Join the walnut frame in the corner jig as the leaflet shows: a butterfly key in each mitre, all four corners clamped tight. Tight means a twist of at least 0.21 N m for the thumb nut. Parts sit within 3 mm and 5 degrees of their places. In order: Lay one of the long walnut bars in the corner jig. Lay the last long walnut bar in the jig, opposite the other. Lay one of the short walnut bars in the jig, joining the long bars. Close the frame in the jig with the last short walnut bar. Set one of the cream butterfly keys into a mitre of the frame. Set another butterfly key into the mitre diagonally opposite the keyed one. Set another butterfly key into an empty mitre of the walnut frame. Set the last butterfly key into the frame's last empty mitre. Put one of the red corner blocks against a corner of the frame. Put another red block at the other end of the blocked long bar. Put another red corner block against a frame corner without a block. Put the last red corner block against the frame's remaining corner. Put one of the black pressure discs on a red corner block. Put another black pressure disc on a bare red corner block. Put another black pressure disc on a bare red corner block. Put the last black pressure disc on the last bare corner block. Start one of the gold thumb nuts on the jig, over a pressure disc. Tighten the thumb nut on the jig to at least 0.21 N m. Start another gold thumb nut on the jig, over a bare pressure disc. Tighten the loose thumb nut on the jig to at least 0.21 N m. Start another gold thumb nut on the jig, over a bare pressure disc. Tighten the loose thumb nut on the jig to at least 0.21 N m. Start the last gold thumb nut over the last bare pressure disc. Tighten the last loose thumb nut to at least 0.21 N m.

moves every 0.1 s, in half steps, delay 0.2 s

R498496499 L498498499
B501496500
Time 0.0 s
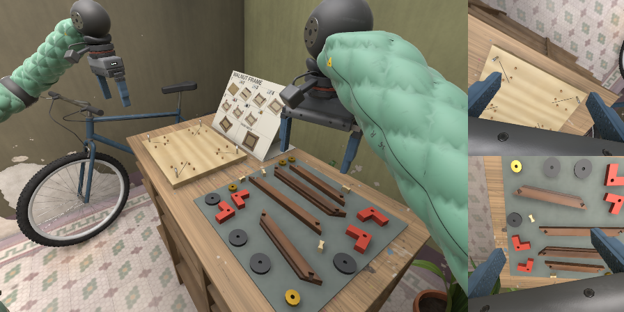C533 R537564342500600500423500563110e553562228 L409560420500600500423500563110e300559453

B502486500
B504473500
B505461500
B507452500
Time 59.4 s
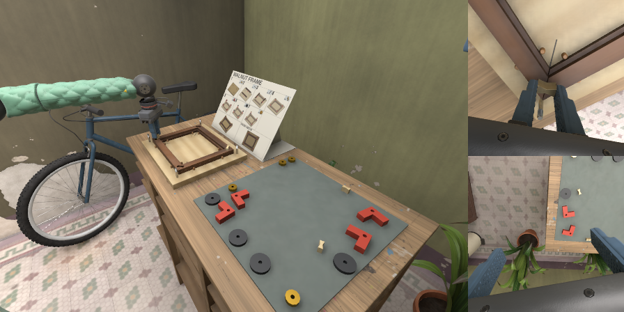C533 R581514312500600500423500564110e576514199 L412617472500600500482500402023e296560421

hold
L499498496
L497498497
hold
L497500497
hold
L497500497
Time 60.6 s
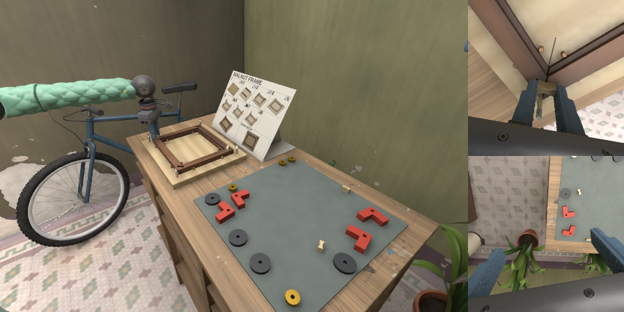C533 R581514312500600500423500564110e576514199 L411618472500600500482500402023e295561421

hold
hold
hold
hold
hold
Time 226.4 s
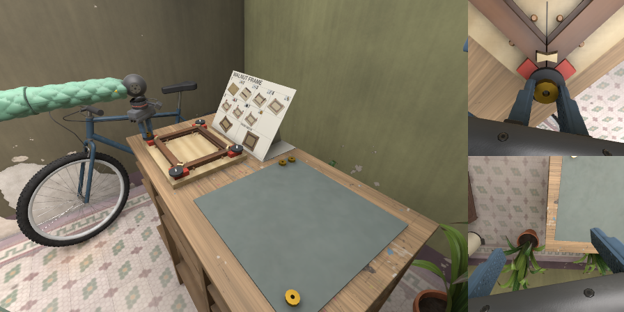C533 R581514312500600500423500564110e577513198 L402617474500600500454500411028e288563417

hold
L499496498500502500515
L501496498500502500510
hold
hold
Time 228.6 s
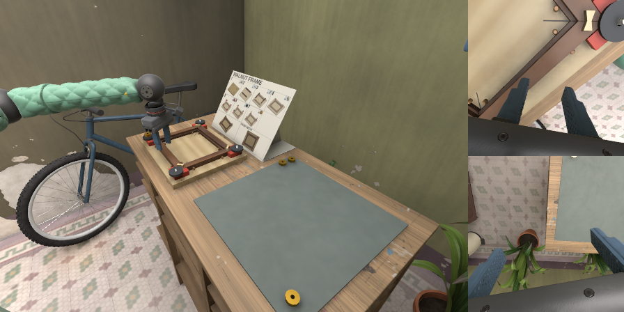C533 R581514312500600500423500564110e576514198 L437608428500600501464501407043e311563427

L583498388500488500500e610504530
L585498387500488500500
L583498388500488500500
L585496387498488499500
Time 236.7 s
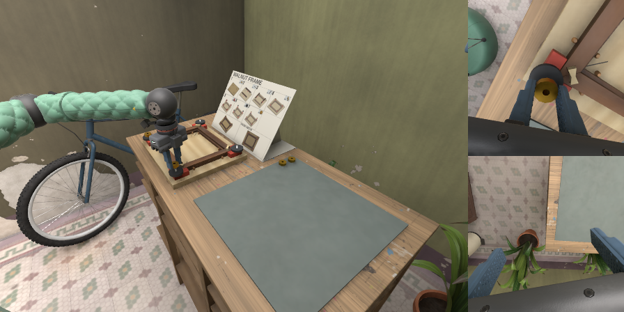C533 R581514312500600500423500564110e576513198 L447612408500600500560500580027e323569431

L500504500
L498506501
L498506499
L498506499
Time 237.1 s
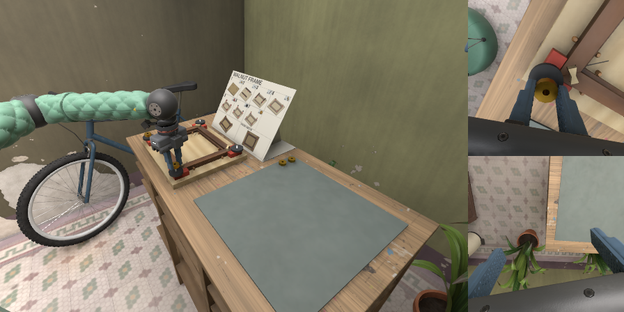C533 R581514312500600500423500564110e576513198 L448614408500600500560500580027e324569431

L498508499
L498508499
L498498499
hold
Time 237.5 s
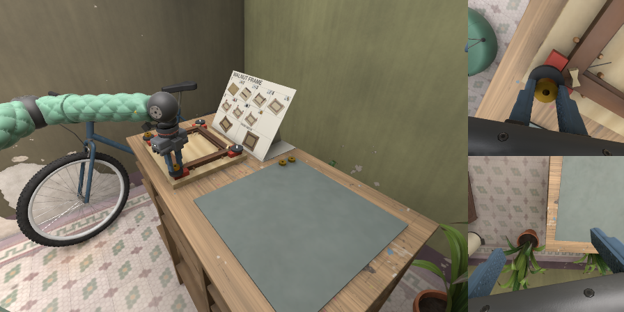C533 R581514312500600500423500564110e576513198 L448615408500600500560500580027e324570431

hold
hold
hold
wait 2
L499498498
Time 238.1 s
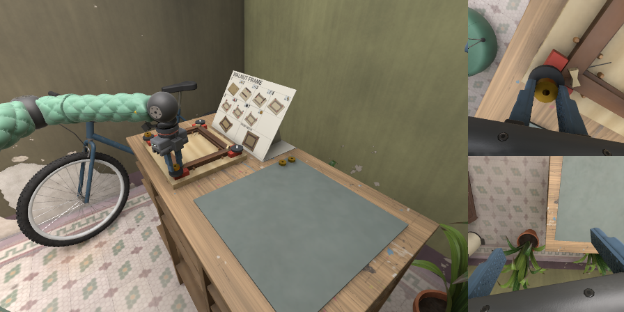C533 R581514312500600500423500564110e576513198 L448615408500600500560500580027e324570431

hold
L500498500
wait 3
L501500502
hold
L501502502
L500498500
hold
hold
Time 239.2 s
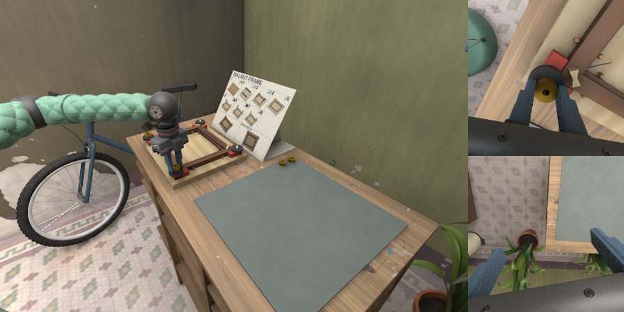C533 R581514312500600500423500564110e576513198 L448615408500600500560500580027e324570431

hold
hold
hold
L501498502
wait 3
L499498502
hold
L499500502
hold
hold
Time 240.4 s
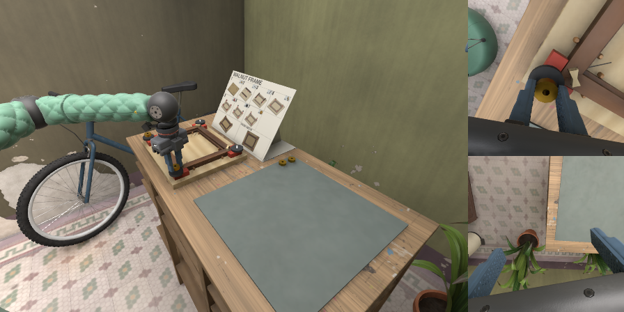C533 R581514312500600500423500564110e577513198 L448615408500600500560501580027e324570431

L499502502
hold
L499504502
hold
hold
L499502502
L499500502
L499498502
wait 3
L497500505
hold
hold
L497502503
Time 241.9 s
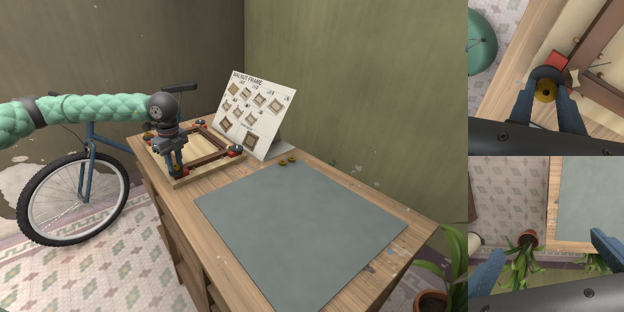C533 R581514312500600500423500564110e576513198 L448615408500600500560501580027e324570431

hold
L499504502
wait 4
L496504501
hold
hold
hold
L496502499
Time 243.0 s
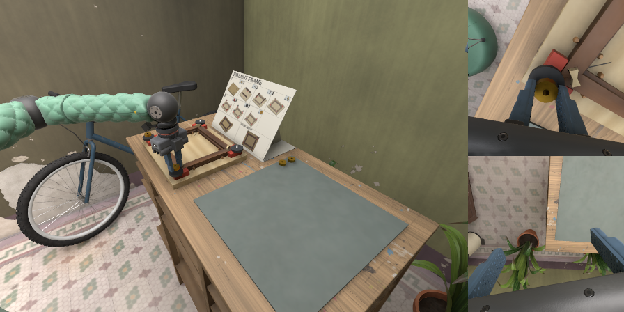C533 R581514312500600500423500564110e577513198 L448615408500600500560500580027e324570431

hold
L496502501
hold
L497504503
hold
L498504501
hold
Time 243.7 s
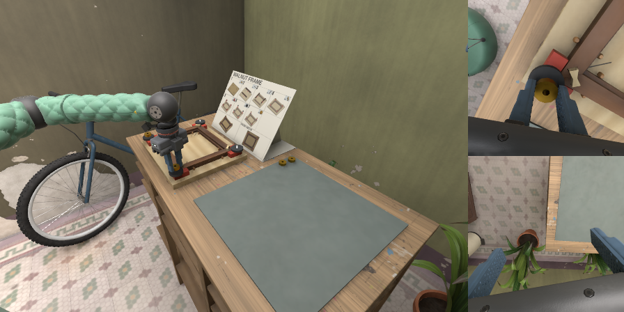C533 R581514312500600500423500564110e576513198 L448615408500600500560500580027e324570431

L500504500
L498504499
hold
L495502497
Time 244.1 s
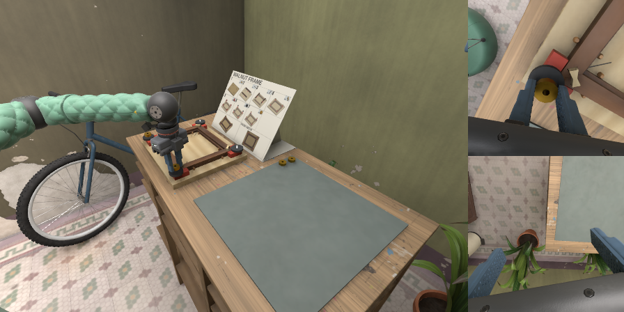C533 R581514312500600500423500564110e576513198 L448615408500600500560500580027e324570431

hold
hold
L494504500
hold
L492502500
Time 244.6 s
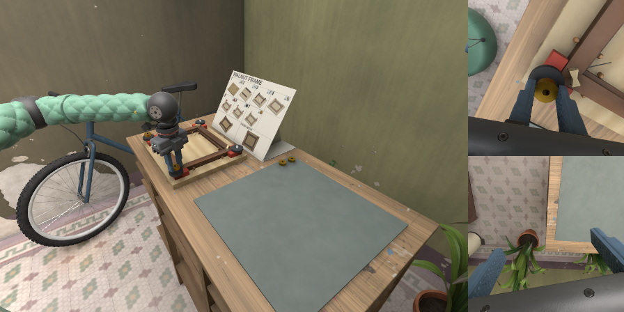C533 R581514312500600500423500564110e576513198 L448615408500600500560500580027e324570431

L492504502
L495504504
hold
L493504506
L496504507
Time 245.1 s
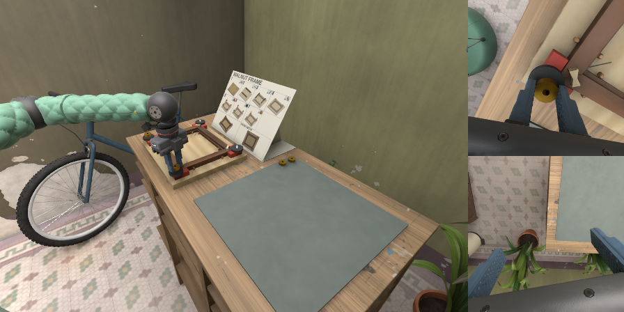C533 R581514312500600500423500564110e576513198 L448615408500600500560500580027e323570431

L498504507
L501504504
L501504502
L501504498
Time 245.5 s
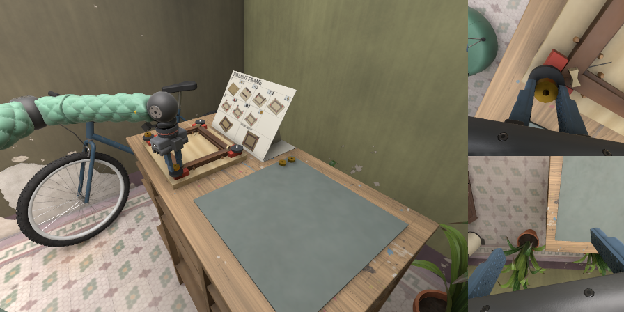C533 R581514312500600500423500564110e577513198 L448615408500600499560500580027e324570431

L499504496
L498504494
L496504493
L496502493
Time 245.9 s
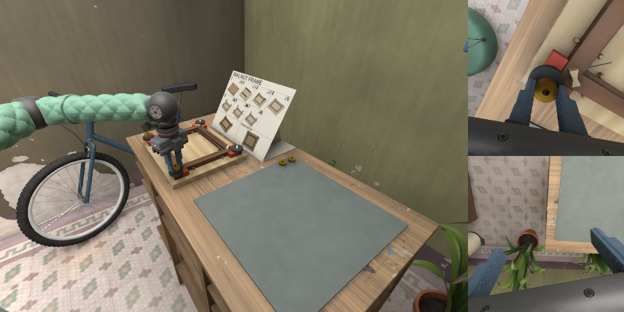C533 R581514312500600500423500564110e577513198 L448615408500600500560500580027e324570431

L495502495
L496502495
L500502492
L499502490
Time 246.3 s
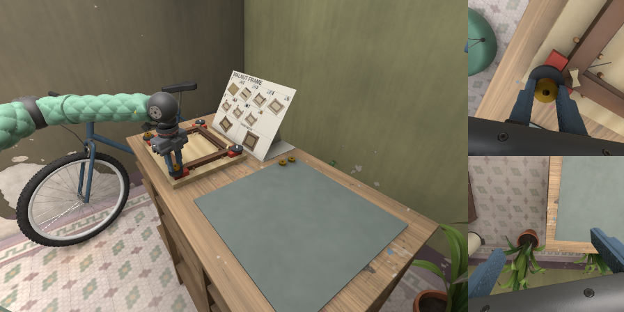C533 R581514312500600500423500564110e576513198 L448615408500600500560500580027e324570431

L498498499500500500500
hold
hold
hold
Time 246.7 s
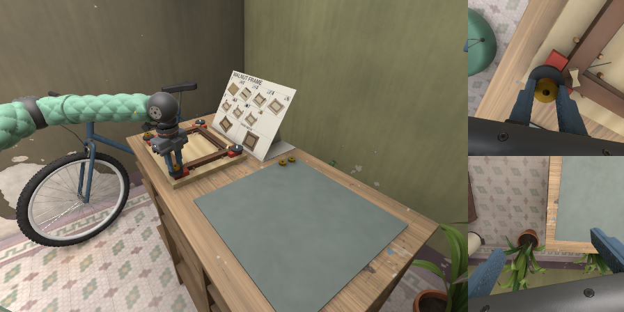C533 R581514312500600500423500564110e576513198 L448615408500600500560500580027e324570431

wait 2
L498500499
L498502501
hold
L498504501
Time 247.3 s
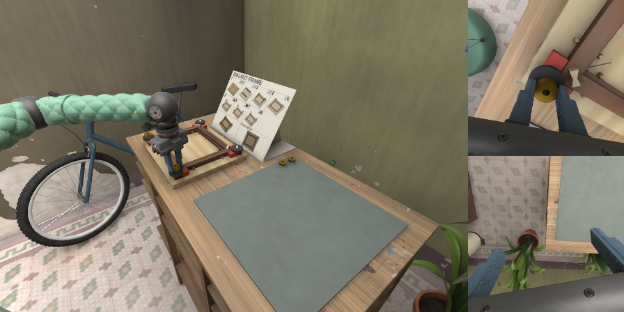C533 R581514312500600500423500564110e576513198 L448615408500600500560500580027e324570431

hold
hold
L498502501
L498500501
hold
L498498501
hold
hold
L499500502
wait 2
L499502502
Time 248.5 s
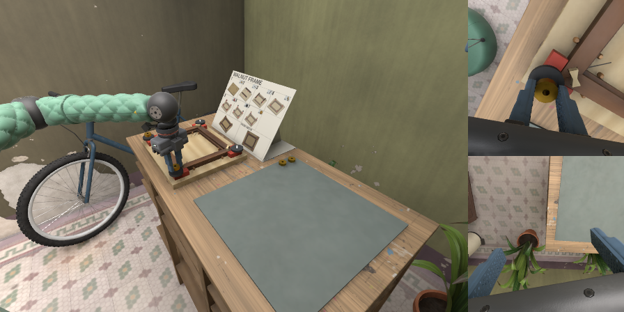C533 R581514312500600500423500564110e576513198 L448615408500600500560500580027e324571431

hold
L499504502
hold
L498498501
L499498502
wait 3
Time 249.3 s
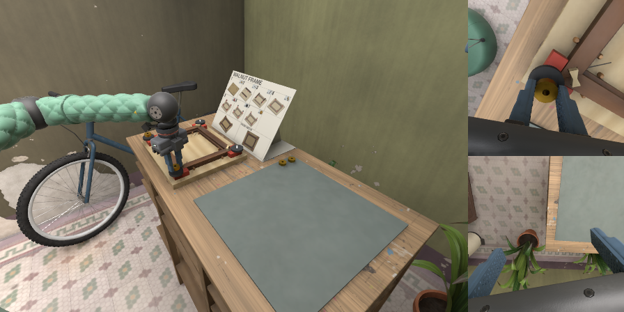C533 R581514312500600500423500564110e576513198 L448615408500600500560500580027e324571431

hold
L499500502500512500500
L498498501500530500500
L498498501500564500500
L498498501500594500500
L498498501500608500500e507498502
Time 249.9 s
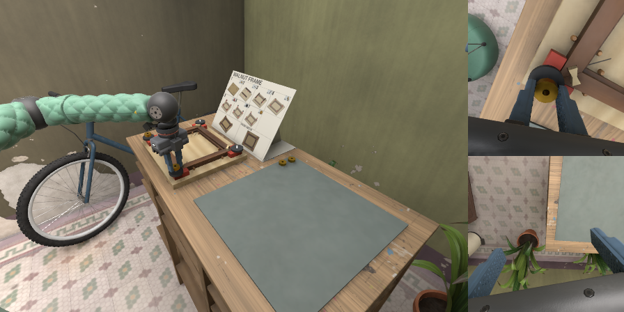C533 R581514312500600500423500564110e576513198 L448615408500600500571500570027e324571431

L498498501500610500500
L498498501500612500500
L498498501500610500500e507496502
L498498501500612500500
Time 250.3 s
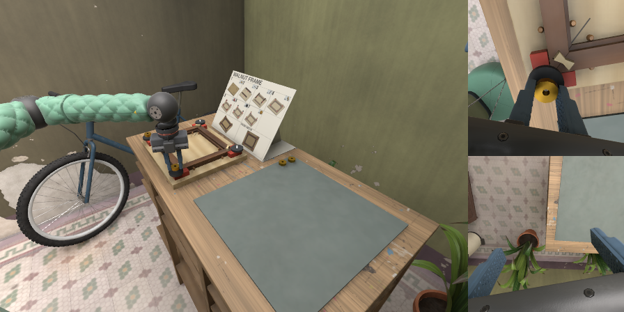C533 R581514312500600500423500564110e576513198 L448615408500600500600500499027e324570431

L498498501500612500500
L498498501500614500500
L498498501500614500500e507498502
L498498501500612500500
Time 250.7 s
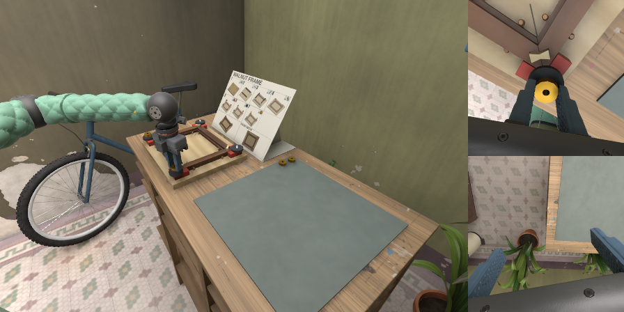C533 R581514312500600500423500564110e576513198 L447615408500600500568500427027e324569431

L498498501500612500500
L498498501500612500500
L500498500500612500500e511494503
L500498500500610500500
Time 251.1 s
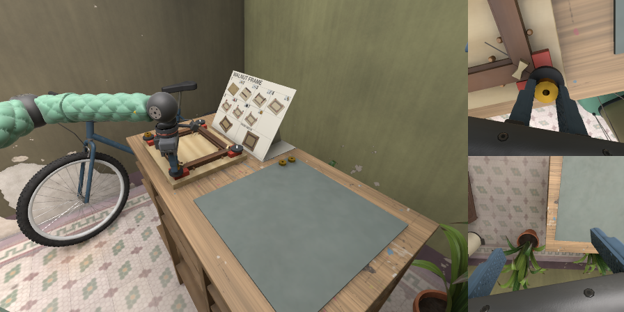C533 R581514312500600500423500564110e576513198 L447615408500600500492500400027e323569431

L500498500500612500500
L500498500500610500500
L500498500500612500500e507500502
L500498500500612500500
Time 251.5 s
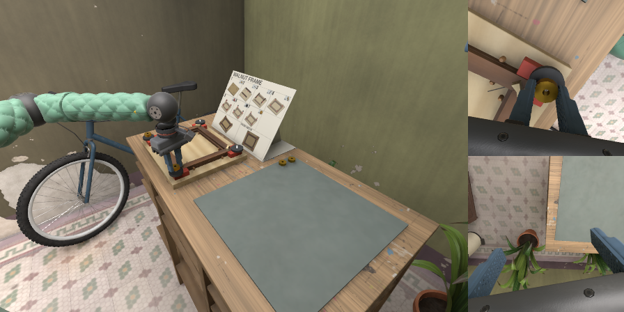C533 R581514312500600500423500564110e576514198 L447615408500600500423500437027e324568431

L500498500500610500500
L500498500500612500500e511498503
L500498500500612500500
L500498500500612500500
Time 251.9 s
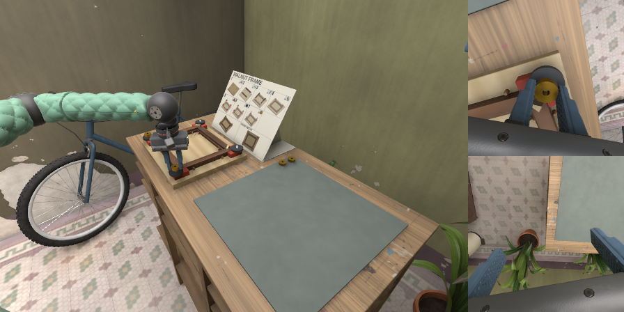C533 R581514312500600500423500564110e576513198 L448615408500600500401500513027e324567431

L500498500500612500500e505496503
L500498500500612500500
L499498498500612500515
L498498501500576500511
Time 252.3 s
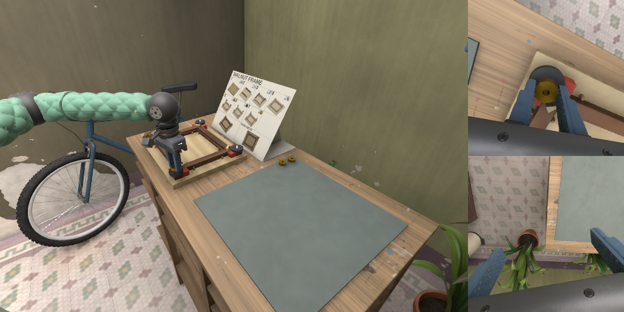C533 R581514312500600500423500564110e576513198 L448615408500600500441500581027e324566431

L498498501500522500500
L498498501500462500500
L498498499500418500500
L498498499500396500500e509502502
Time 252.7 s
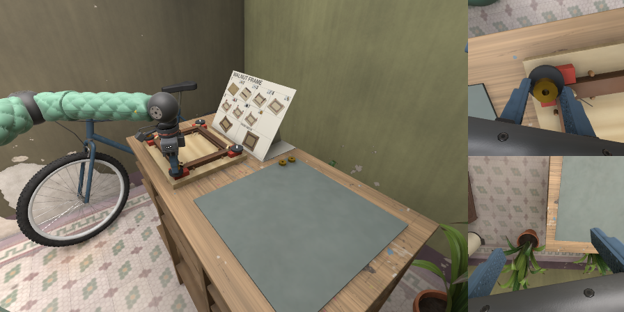C533 R581514312500600500423500564110e576513198 L448616408500600500476500597038e324566431

L498498499500390500500
L498498499502390499500
L498498499502386499500
L498498499500388500500e507502502
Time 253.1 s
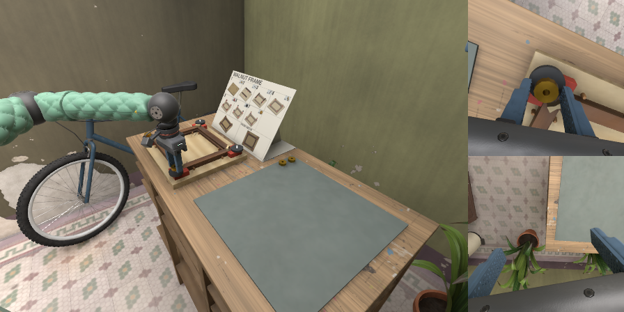C533 R581514312500600500423500564110e576513198 L448615408500600500416500555038e324567431

L498498499499390498500
L498496499499388498500
L498498499500388500500
L498498499500390500500
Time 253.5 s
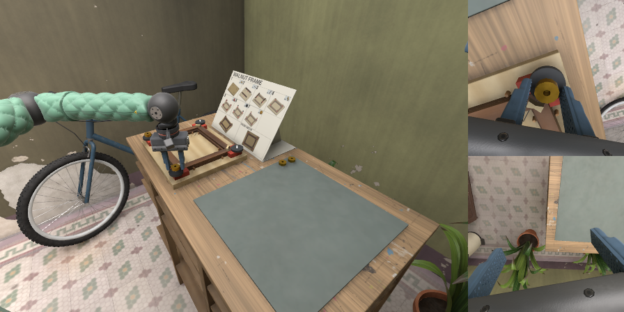C533 R581514312500600500423500564110e576513198 L448615408500600500403500476038e323567431

L498498501500388500500e509504502
L498496501500390500500
L498496499500390500500
L498498499500390500500
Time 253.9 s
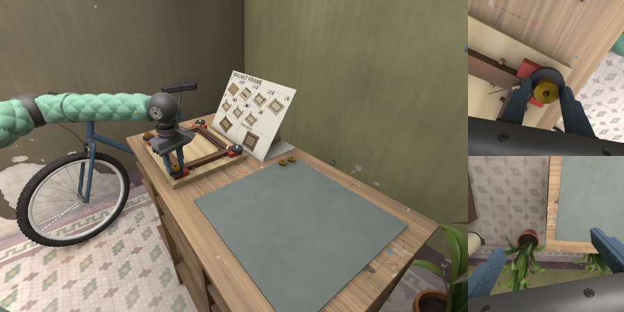C533 R581514312500600500423500564110e576513198 L448616408500600500452500412038e324568431

L498498499500388500500e509502502
L498498499500388500500
L498498499502390499500
L498498501502390499500
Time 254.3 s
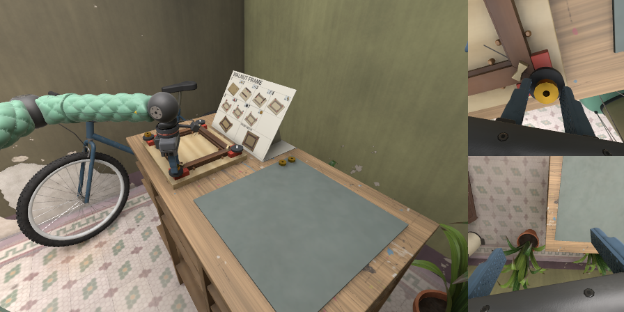C533 R581514312500600500423500564110e576513198 L448615408500600500530500405038e324569431

L498498499500390500500e511506501
L498498499500388500500
L498498501500390500500
L498498501500388500500e509506502
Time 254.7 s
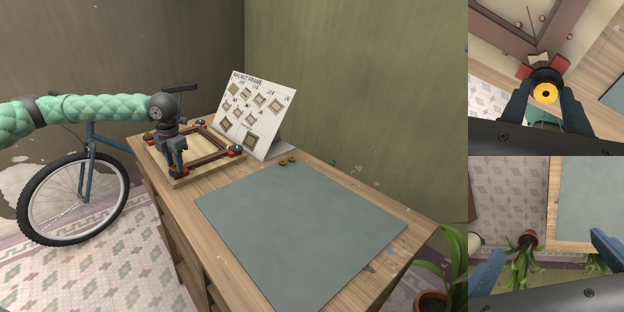C533 R581514312500600500423500564110e576513198 L448615408500600500590500457038e324570431

L498496499500390500500
L498496499500388500500
L498498499500390500500
L498498501500408500462e511504501
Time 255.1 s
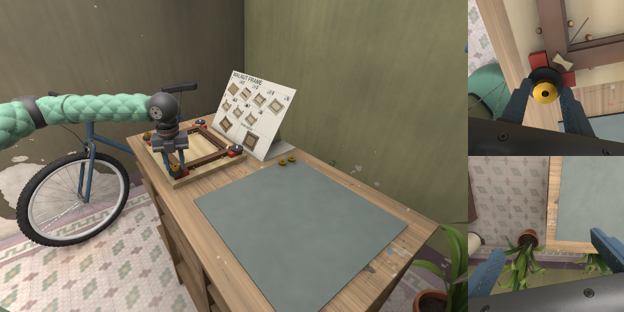C533 R581514312500600500423500564110e576513198 L448615408500600500593500537038e324571431

L498498499500460500500
L498498499500516500500
L498498501500566500500
L498500501500598500500
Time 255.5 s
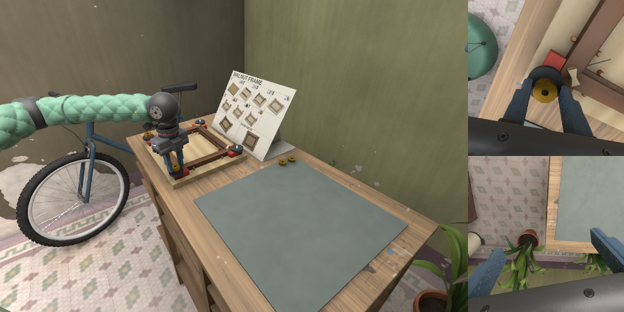C533 R581514312500600500423500564110e577513198 L448615408500600500566500575028e324571431

L498500501499608498500e509496502
L498500501499612498500
L498498501500612500500
L498498501502612499500
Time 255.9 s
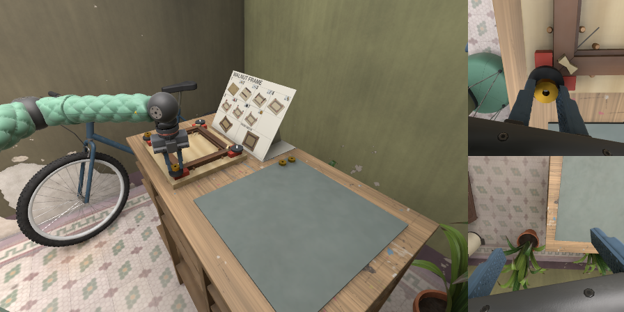C533 R581514312500600500423500564110e576514198 L448615408500600499599500516028e324570431

L500498500499612498500e509496502
L498498501500610500500
L498498501499610498500
L498498501499610498500
